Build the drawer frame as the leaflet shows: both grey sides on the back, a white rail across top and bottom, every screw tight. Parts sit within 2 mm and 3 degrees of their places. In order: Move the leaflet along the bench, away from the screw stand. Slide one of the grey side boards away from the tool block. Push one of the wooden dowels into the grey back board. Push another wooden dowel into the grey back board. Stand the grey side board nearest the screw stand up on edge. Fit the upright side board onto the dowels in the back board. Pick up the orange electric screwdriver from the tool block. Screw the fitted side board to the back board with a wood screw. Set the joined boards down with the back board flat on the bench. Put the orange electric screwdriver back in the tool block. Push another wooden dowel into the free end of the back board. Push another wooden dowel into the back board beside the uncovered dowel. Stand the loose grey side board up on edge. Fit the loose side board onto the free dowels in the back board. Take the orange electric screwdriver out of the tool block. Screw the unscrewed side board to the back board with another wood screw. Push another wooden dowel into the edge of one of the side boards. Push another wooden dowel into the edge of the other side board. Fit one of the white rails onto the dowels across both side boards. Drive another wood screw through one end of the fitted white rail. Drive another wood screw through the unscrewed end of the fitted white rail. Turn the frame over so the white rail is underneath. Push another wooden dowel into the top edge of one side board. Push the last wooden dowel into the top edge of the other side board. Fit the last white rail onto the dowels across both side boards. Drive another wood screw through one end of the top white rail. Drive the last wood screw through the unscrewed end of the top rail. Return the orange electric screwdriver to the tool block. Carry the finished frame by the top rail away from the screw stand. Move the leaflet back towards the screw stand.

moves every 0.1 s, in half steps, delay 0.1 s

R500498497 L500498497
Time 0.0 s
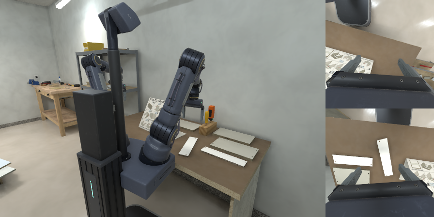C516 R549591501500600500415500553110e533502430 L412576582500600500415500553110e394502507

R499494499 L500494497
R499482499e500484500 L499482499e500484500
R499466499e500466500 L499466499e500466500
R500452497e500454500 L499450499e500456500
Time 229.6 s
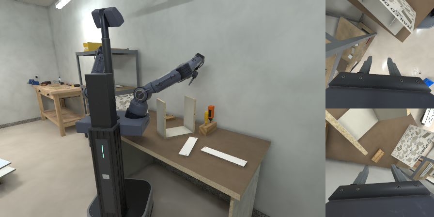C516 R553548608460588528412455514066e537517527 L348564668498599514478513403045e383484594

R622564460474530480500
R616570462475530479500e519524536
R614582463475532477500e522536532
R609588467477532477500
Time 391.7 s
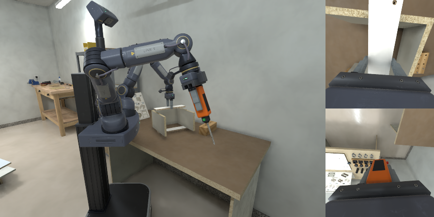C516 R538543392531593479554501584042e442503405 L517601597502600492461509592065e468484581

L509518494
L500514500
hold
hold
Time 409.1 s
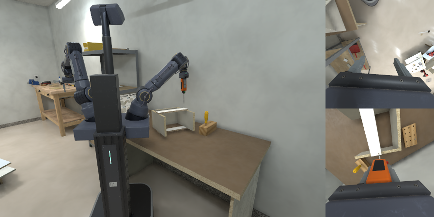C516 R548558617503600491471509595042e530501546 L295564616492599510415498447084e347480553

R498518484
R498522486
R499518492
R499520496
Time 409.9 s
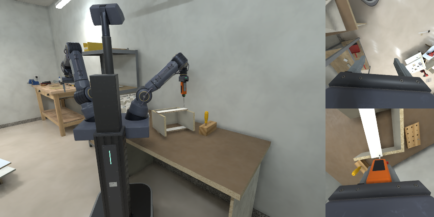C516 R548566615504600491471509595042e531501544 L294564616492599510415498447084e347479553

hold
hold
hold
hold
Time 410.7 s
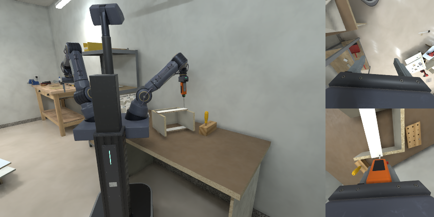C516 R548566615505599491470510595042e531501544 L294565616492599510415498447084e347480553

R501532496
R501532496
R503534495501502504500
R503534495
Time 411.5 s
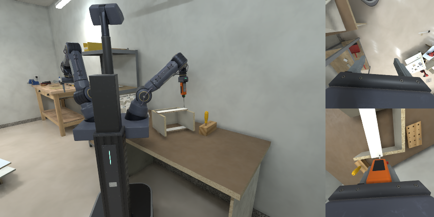C516 R548567615506599491470511595042e531501545 L294565615492599510415499447084e347480553

hold
hold
R503534495
R503536495
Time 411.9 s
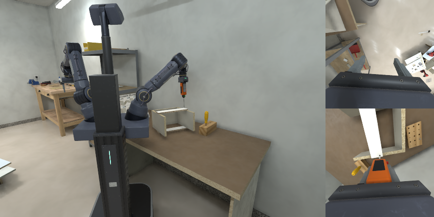C516 R548567615506599491470511595042e531501545 L294565615492599510415499447084e347480553

hold
hold
R503536495
hold
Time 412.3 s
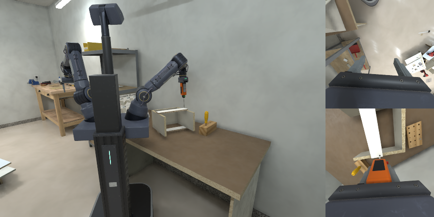C516 R548568615506599491470511595042e531502545 L294565615492599510415499447084e347480553

hold
R503536495
hold
hold
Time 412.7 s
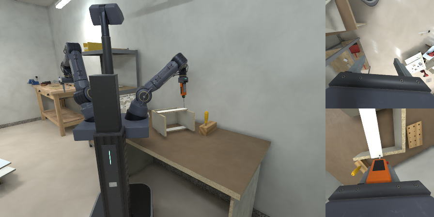C516 R548568615506599491470511595042e531502545 L294565615492599510415499447084e347480553

R503536495
hold
R503536495
hold
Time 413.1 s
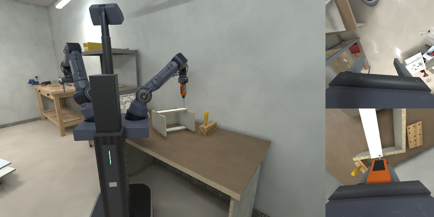C516 R548568615506599491470511595042e531502545 L294565615492599510415499447084e347480553

hold
R503536495
hold
R503536495
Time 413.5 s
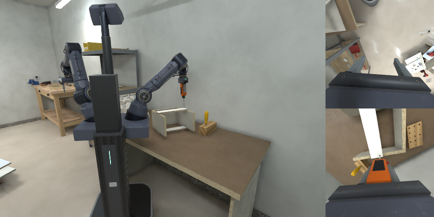C516 R548569615506599490470511595042e531502545 L294565615492599510415499447084e347480553

hold
R503536495
hold
R503536495
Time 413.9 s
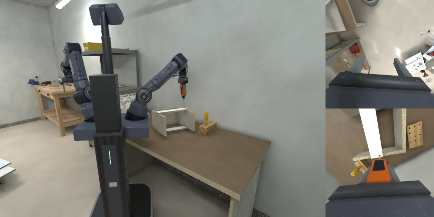C516 R548569615506599490470511595042e531502545 L294565615492599510415499447084e347480553

hold
R503536494
hold
R503536495
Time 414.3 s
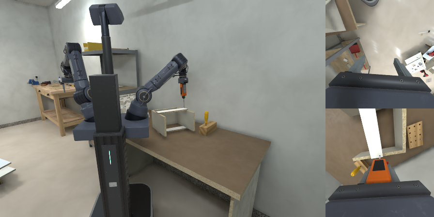C516 R548569615506599491470511595042e531502545 L294565615492599510415499447084e347480553

R503536495 L504498499
R503536495
hold
R503536495
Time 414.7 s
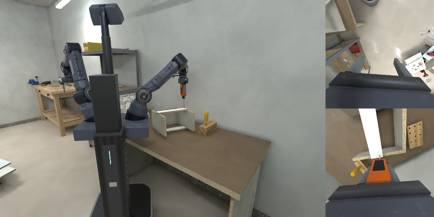C516 R548570615506599491470511595042e531502545 L294565615492599510415499447084e347480553

R503536495
R503538495
hold
hold
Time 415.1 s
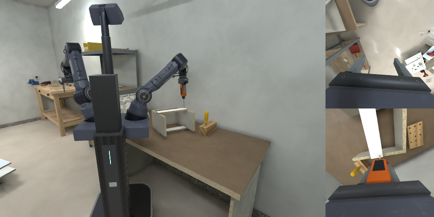C516 R548570615506599490469511595042e531502545 L294564615492599510415499447084e347480553

hold
hold
R503536494
R503538494
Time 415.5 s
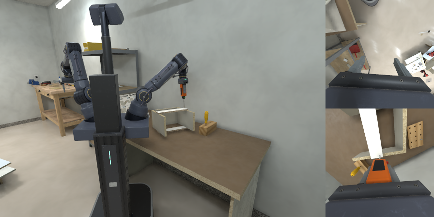C516 R548570615506599490469511595042e531502545 L294565615492599510415499447084e347480553

hold
hold
R505536495
hold
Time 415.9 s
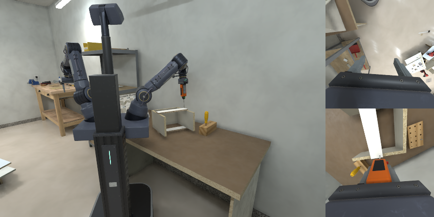C516 R548571615506599491469511595042e531502544 L294565615492599510415499447084e347480553

R503536495
R503538495
hold
hold
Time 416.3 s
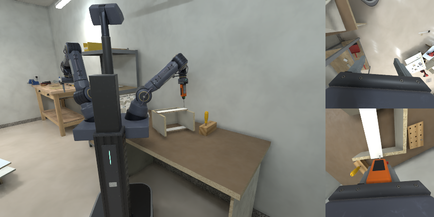C516 R548571615506599490468511594042e532502545 L294565615492599510415499447084e347480553

R505516495
R503492495
R502466498
R495442505
R478442533502490500500e500502526
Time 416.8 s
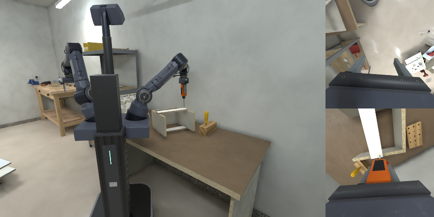C516 R549568615503600491471510595042e530501544 L295564616492599510415498447084e347480553

R460460564502480502500e511522553
R446490592503472504500e517540580
R440512607503466504500e511548595
R437530612503464504500e504554602
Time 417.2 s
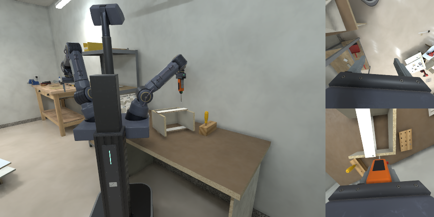C516 R541560627503600492459508591042e531505554 L295564616492599510415498447084e347480553

R436540608505464503500e496556602
R441554601505466503500e487558595
R445568596505464503500e482564591
R449584588506464503500e483566581
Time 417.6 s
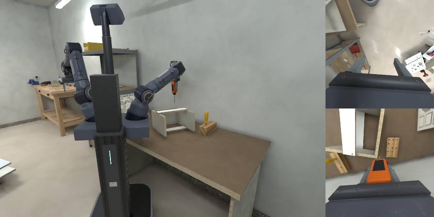C516 R528569651502600495437505578042e530516576 L295564616492599510415498447084e347479553

R456596577506464501500e483568569
R464606561506464501500
R474602546504468501500
R482584531504476501500
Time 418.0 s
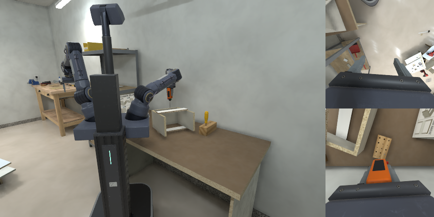C516 R519589667501600498419502559042e527530591 L295564616492599510415498447084e347479553

R491554519504484501500
R495524507
R498506500500496500500
hold
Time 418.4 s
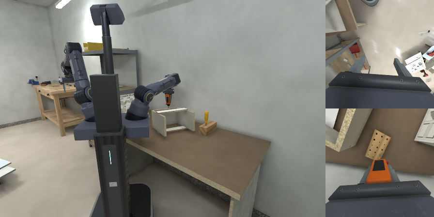C516 R516602673500600500412500548042e525537595 L295564616492599510415498447084e347479553

hold
hold
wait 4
R500498498
hold
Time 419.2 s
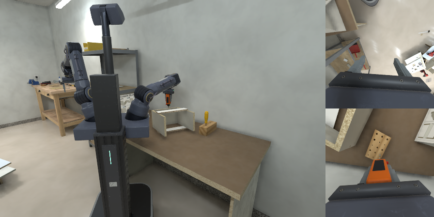C516 R516603673500600499412501547042e525538595 L295564616492599510415498447084e347479553

hold
R499496496
hold
hold
hold
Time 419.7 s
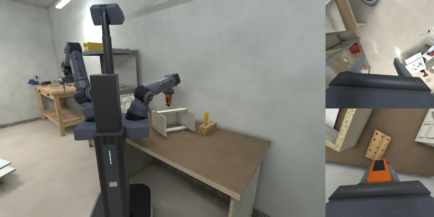C516 R516603672500600499412501547042e525538595 L295564616492599510415498447084e347479553

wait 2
R498502498
R496510499
R496514499
R498514498
R500512498e502516502
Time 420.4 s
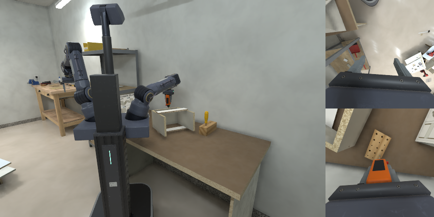C516 R515605673500600499412501547042e525539595 L295564616492599510415498447084e347479553

R500510498
R500508498
hold
hold
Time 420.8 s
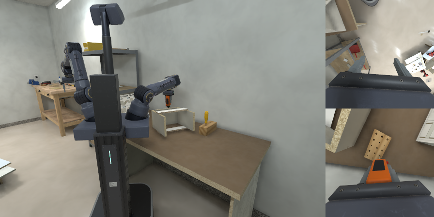C516 R515606673500600499412501547042e525540596 L294564615492599510415498447084e347479553

R500504498
R500490498
R500472498
R500450498
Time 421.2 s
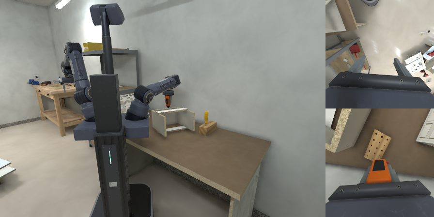C516 R515606673500600499412501547042e525540596 L295565616492599510415498447084e347479553

R500438498
R499442496
R499454496
R500472498
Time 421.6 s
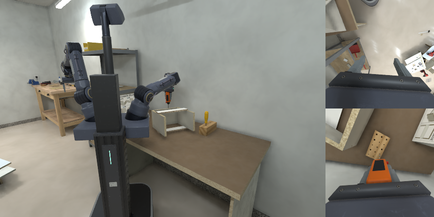C516 R515596673500600499412500547042e524535595 L295564616492599510415498447084e347479553

hold
hold
hold
R496472486500498500500
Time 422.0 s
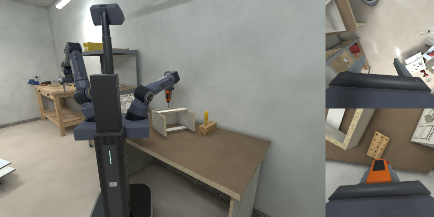C516 R516593673500600499412501547042e524533595 L295564616492599510415498447084e347479553

R490446473500494500500e507476481
R486416457500490500500e510458470
R482402444498488498500e507446463
R476394431496488499500
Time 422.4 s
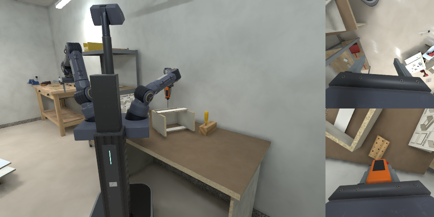C516 R514581667500600499409501542042e525528591 L295564616492599510415498447084e347479553

R471404419496486501500
R467414408496486501500
R466424398496486501500e508440424
R462436388496486501500e506444414
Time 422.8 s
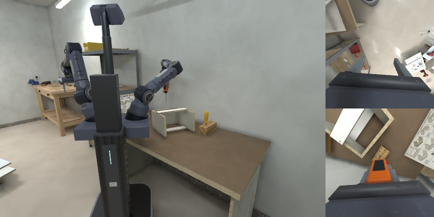C516 R508562649501600497406502533042e527514578 L295564616492599510415498447084e347479553

R460452384496486501500e500444411
R457462379496486499500e491442402
R457474379496488501500e482446399
R457488377496488501500e480454398
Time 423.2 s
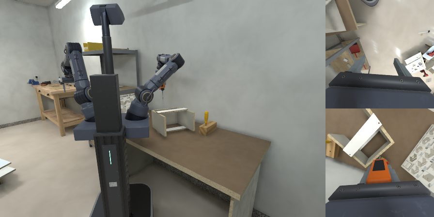C516 R499553625503600495403504523042e527501558 L295564616492599510415498447084e347479553

R457500377494486501500e491476406
R460516382494486501500e516508425
R465526394496488501500
R473526419496490501500
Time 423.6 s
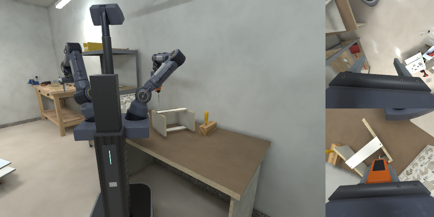C516 R491554601504600493401505514042e526496538 L294564615492599510415498447084e347480553

R483520446
R490510473498498502500
R496502488
hold
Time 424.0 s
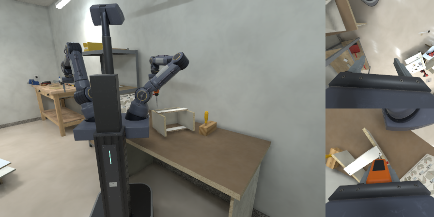C516 R488558591504600491401504510042e531501533 L295564616492599510415498447084e347480553

hold
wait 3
R499508494
R499520490
R501522492
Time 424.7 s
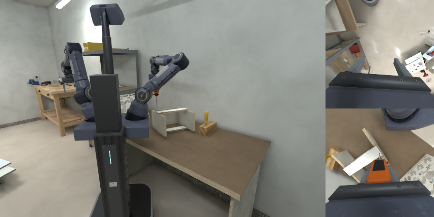C516 R488559591503600491401504510042e532502533 L295564616492599510415498447084e347480553

R501520496
R500520498
R500522498
R499520496
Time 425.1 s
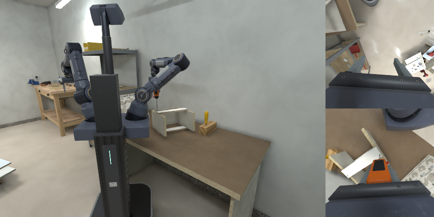C516 R488564590503600491401504510042e532503532 L295564616492599510415498447084e347480553

R499518496
R499520496
hold
hold
